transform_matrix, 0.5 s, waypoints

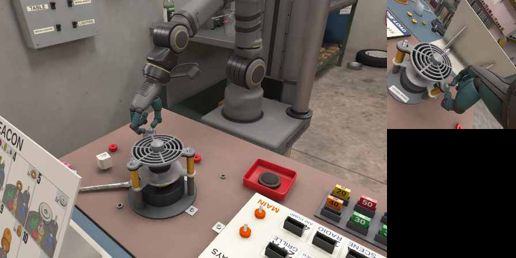R 492 0 126, 0 0 -100, 100 -1 0, 8, tips 15 25 90, 15 54 91, 5 37 62. Base. Camera 851 441 470, -65 -55 -52, -64 77 -2
matrix: 0.006 1.000 -0.002 0.492 1.000 -0.006 0.002 0.000 0.002 -0.002 -1.000 0.126; gripper: 0.008; thumb: 0.015 0.025 0.090; index: 0.015 0.054 0.091; middle: 0.005 0.037 0.062
base: 0.000 0.000 0.000

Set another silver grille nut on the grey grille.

matrix: 0.007 1.000 -0.001 0.493 1.000 -0.007 0.000 0.010 0.000 -0.001 -1.000 0.126; index: 0.014 0.055 0.092
